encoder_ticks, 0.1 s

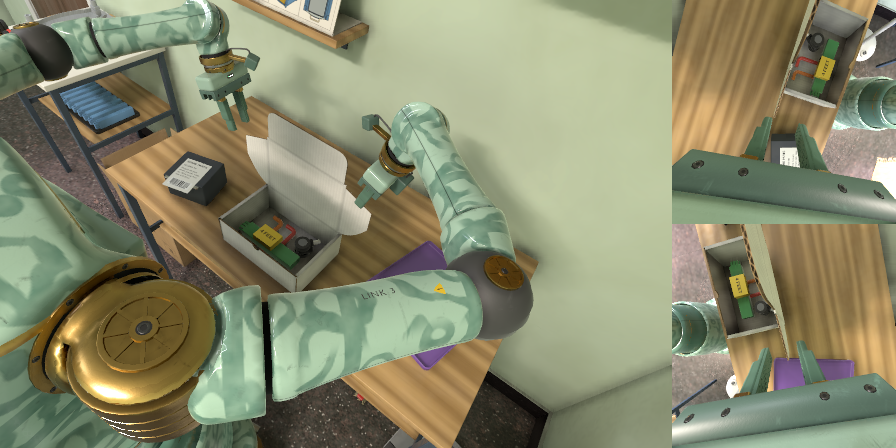R joints 93 51 -88 90 125 -90 -17, 540 -242 254, 7 30 -95, 99 -16 2, 36. L joints 86 26 -74 72 123 -106 -16, 579 120 256, -2 -29 -96, -100 5 1, 34. Torso joints 330. Base. Camera 31 -388 779, 59 24 -77, 49 -87 11
3111,2624,1051,3075,3474,1026,1858,36,3032,2346,1212,2862,3452,845,1869,34,330,0,0,2048

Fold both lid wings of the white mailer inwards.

3109,2625,1052,3074,3470,1027,1852,36,3024,2311,1226,2803,3444,840,1792,34,330,0,0,2048
